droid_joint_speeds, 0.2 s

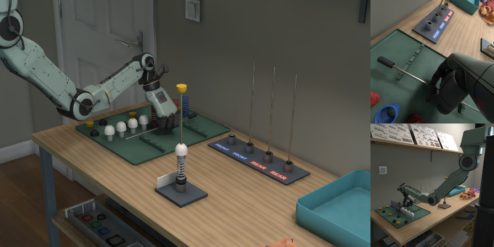R joints -22 34 71 -24 -101 101, 703 170 30, 12 27 -95, 16 -95 -25, 0, tips 22 46 128, 26 63 130, 8 52 81, -13 49 72. Torso joints 644. Base. Camera -289 -1628 947, 47 79 -40, 86 -51 1

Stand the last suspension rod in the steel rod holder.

[0.00, 0.03, 0.10, -0.01, -0.11, -0.05, 1.00, 0.000, 0.000, 0.000, 0.000, 0.000, 0.000, 0.000, 0.000, -0.017, 0.000, 0.004, -0.012, 0.000, 0.000, 0.000, 0.00]
